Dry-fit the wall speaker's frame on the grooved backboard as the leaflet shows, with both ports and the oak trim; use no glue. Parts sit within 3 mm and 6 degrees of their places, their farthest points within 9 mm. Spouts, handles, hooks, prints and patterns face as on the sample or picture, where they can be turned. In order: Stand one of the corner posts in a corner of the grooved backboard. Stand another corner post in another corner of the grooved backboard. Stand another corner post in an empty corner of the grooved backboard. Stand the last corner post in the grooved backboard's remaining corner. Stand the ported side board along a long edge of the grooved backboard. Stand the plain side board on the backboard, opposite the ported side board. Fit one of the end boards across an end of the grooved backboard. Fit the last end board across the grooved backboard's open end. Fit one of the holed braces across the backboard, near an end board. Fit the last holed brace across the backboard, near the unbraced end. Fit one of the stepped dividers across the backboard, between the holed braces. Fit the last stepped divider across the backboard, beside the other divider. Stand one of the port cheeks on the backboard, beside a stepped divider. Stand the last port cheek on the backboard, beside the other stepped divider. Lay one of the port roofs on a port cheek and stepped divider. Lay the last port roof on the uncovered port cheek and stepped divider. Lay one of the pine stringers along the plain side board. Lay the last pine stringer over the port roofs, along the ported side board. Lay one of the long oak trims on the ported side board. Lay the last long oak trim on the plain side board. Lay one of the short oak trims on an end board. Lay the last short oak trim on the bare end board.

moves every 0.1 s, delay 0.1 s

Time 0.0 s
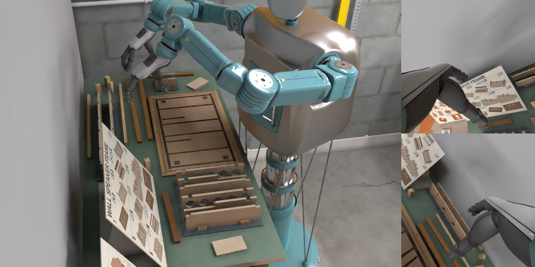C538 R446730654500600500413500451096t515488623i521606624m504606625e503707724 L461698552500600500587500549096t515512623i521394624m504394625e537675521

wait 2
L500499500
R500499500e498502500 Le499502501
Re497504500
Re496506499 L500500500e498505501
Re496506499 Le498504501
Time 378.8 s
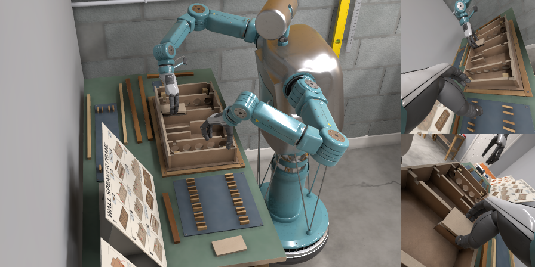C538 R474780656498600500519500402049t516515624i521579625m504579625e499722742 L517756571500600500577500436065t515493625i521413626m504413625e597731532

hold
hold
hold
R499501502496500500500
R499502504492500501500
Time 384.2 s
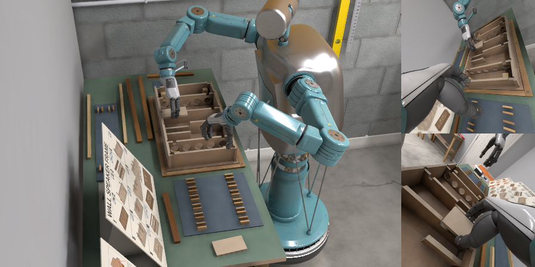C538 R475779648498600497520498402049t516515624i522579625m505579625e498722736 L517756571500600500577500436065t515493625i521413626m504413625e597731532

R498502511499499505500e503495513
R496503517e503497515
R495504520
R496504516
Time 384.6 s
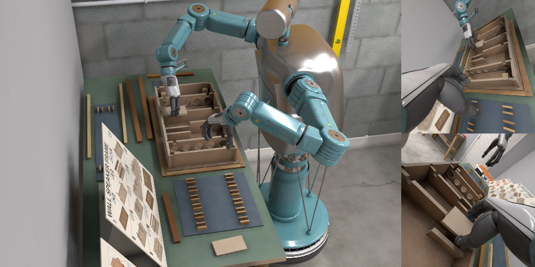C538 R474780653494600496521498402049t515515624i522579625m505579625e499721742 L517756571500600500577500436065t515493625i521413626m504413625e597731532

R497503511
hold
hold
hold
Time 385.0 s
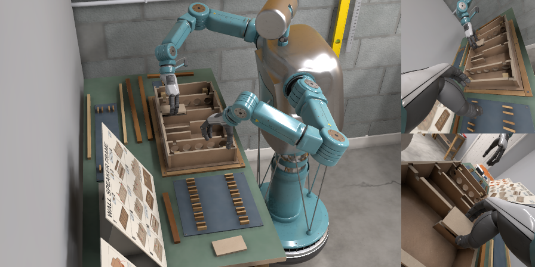C538 R474781656494600496521498402049t516515624i522579625m505579625e499722744 L517756571500600500577500436065t515493625i521413626m504413625e597731532

hold
hold
R500501502496500501500
R500502504492500501500
R500502506490500501500t501522496m499491498
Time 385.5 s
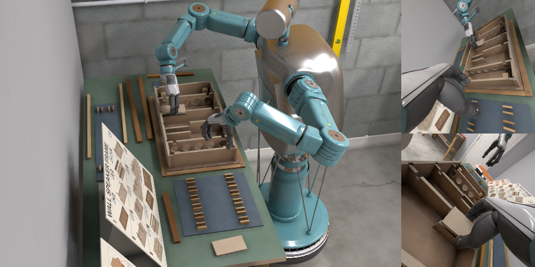C538 R474781656493599491521493402049t516515624i522579625m505579625e500724747 L517756571500600500577500436065t515493625i521413626m504413625e597731532

R500502505490500501500
R500502504491500501500
R500501504491500501500
R499501504490501501500
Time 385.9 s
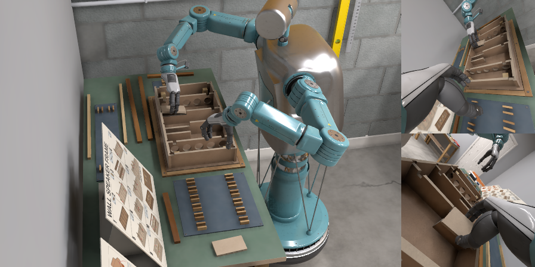C538 R474781658491597478521480404049t516515624i522579625m504579625e502729754 L517756571500600500577500436065t515493625i521413626m504413625e597731532

R500501505490501501500
R500501505487501501500
R500502505486501501500e509522517
R500502500490501500500e505514509
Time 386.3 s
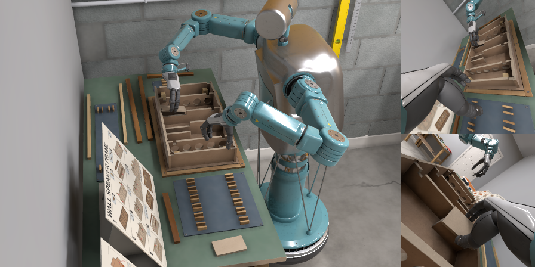C538 R474782659489592461519464409049t516515624i522579625m504579625e505738761 L517756571500600500577500436065t515493625i521413626m504413625e597731532

R501501495497500500500
R501501493503499501500
R501500494507500502500
R501501496509500502500
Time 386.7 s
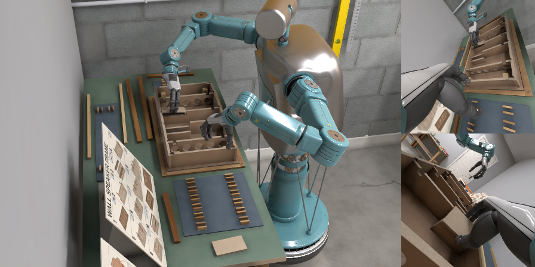C538 R474782657489591461520464409049t516515624i522579625m504579625e505738761 L517756571500600500577500436065t515493625i521413626m504413625e597731532

R500501496510500502500
R500502495513500502500
R501503494514500503500
R500502495512500503500
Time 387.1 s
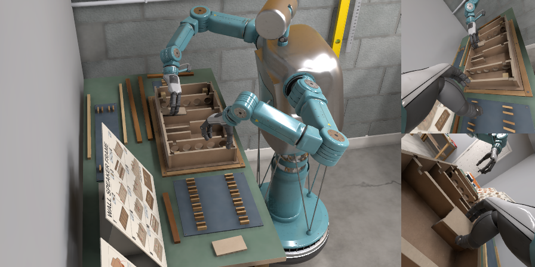C538 R474783656486596477521480404049t516515624i522579625m504579625e502730755 L517756571500600500577500436065t515493625i521413626m504413625e597731532

R500501498508501502500
R499501502504501501500
R499501504502500500500
R499501503503500500500e500493496
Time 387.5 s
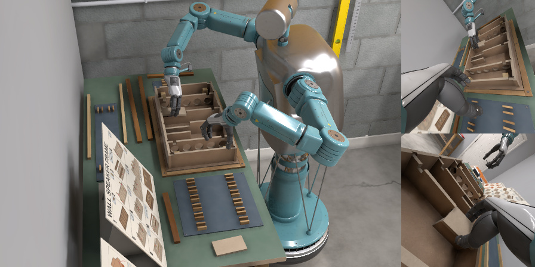C538 R474784656484598487521490403049t516515624i522579625m504579625e501724750 L517756571500600500577500436065t515493625i521413626m504413625e597731532

R499501500504500501500
R500501497504500500500
R500501496503500499500
R499502497503500497500
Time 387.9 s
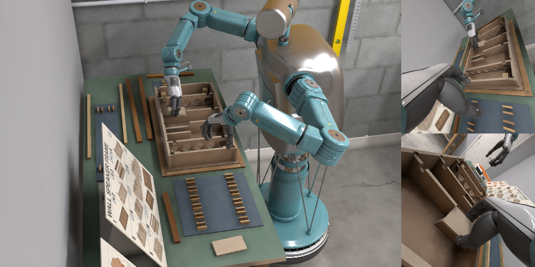C538 R474784656484598492521495402049t516514624i522579625m504579625e500721747 L517756571500600500577500436065t515493625i521413626m504413625e597731532

R499503499503500496500
R499504500503500494500t499522496i499488499
R498504500502500493500
R499502499501500495500
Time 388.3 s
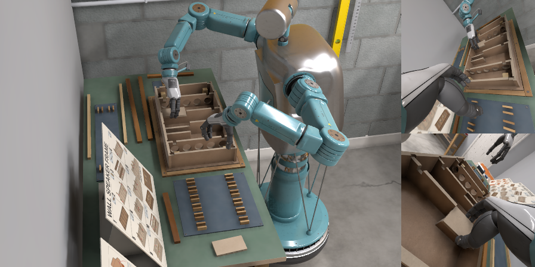C538 R474785656492600496520498402049t516515624i521579625m504579625e499723744 L517756571500600500577500436065t515493625i521413626m504413625e597731532

R500502500
R500502500
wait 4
R500501500
Rt500516497i500491499m501493498
R500500500t500505500i500497500m500498500
Rt500499500i500501500m500501500
Rt500499500i500501500
Rt500499500i500502500m500502500
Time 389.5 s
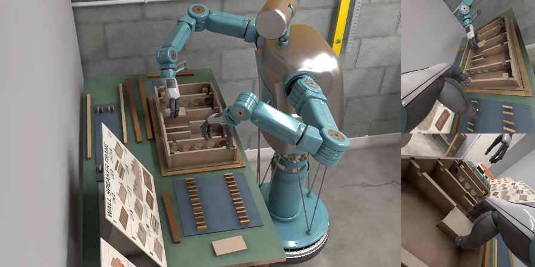C538 R474785656494600496520498402053t515513624i521581626m504580625e499723744 L517756571500600500577500436065t515493625i521413626m504413625e597731532

Rt500498500i500502500m500502500
Rt500495500i500505500m500505500
Ri500504500m500504500
Rt500497500i500502500
Rt500499500
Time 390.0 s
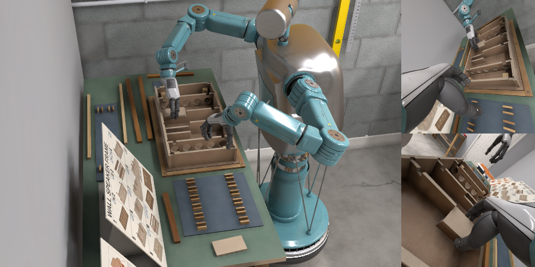C538 R474785656494600496520498402062t515508624i521585626m504585625e499723744 L517756571500600500577500436065t515493625i521413626m504413625e597731532

hold
hold
Rt500501500
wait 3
R500491501
R500483504500501500500t500503500i500498500m500497500
R503478518500505499500t500508500i500492500m500492500
R506480535500510499500t500512500i500489500m500488500e515483535
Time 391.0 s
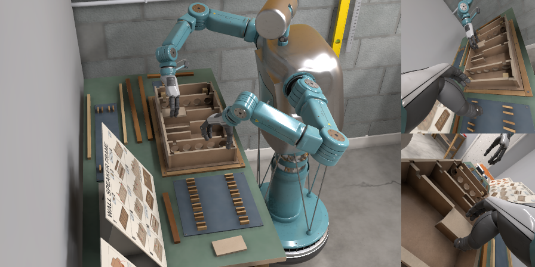C538 R474781657494600496519498402059t515510624i521584626m504584625e501720747 L517756571500600500577500436065t515493625i521413626m504413625e597731532

R507482547500513499500t500511500i500488500m500488500e522483546
R508484551500513498500t500510500i500487500m500488500e526485548
R509485551500513498500t500509500i500494500m500495500
R509485552501514498500t500503500i500495500m500495500
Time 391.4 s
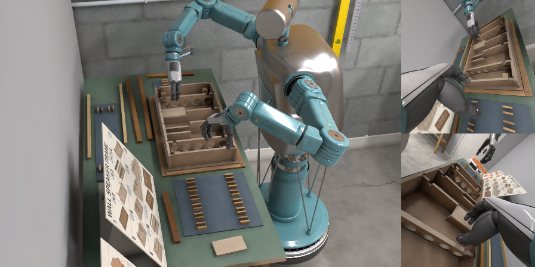C538 R477773676495600497501497400030t515523625i521569626m504569625e511714767 L517756571500600500577500436065t515493625i521413626m504413625e597731532

R508485552501514498500t500504500
R508485552501513498500t500505499i500494499m500497500
R508485551501513498500t500502500i500499500m500499500e538506536
R508485551501514498500e539510533
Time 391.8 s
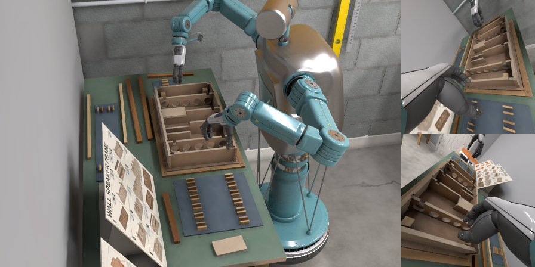C538 R481768695496600498484498401022t515528624i521565625m504565625e523716780 L517756571500600500577500436065t515493625i521413626m504413625e597731532

R508485552501514498500e540514530
R508485552501514499500
R508485550501513499500
R508486547501512498500
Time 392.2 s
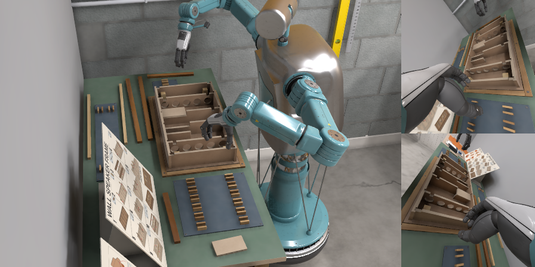C538 R485761719498600499462498408022t515528625i521565626m504565625e543724795 L517756571500600500577500436065t515493625i521413626m504413625e597731532

R505489538501510498500
R503492526501507499500
R501496513
R500499504500501500500
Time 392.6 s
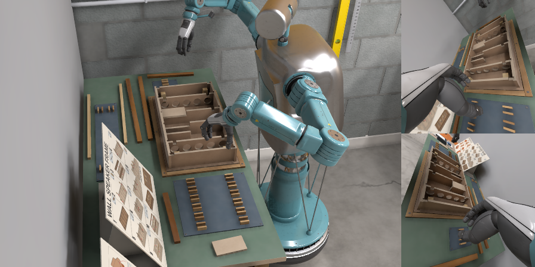C538 R487756733500600500451500413022t515528625i521565626m504565625e550730798 L517756571500600500577500436065t515493625i521413626m504413625e597731532

R500500501
R500500500
hold
hold
hold
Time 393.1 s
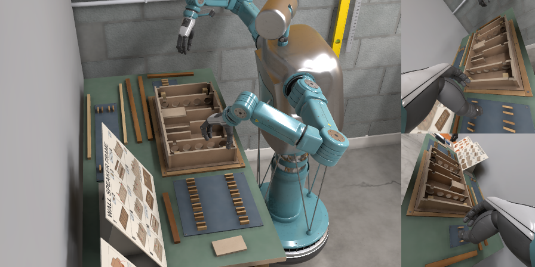C538 R487756734500600500450499413022t515528625i521565626m504565625e550730798 L517756571500600500577500436065t515493625i521413626m504413625e597731532

B501501501
B506505510
B515512526
B525521543
B533527555
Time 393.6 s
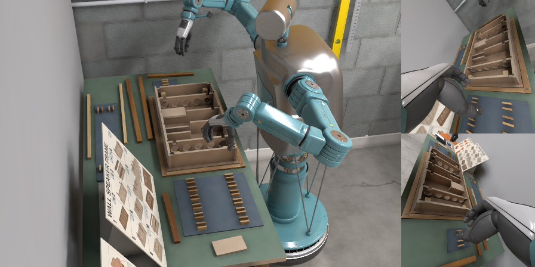C538 R481756724500600499455499411022t515528625i521565626m504565625e536730788 L519756563500600499580500440065t515493625i521413626m504413625e602731526

B537530561
B536530561
B531527555
B524521542
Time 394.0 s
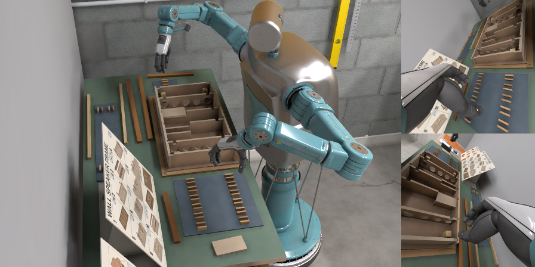C538 R460757684500600500472500404022t515528625i521565626m504565625e504730758 L527756533500600500589500455065t515493625i521413626m504413625e616731512

R501499502500500500500 B515512525
hold
hold
R501500502
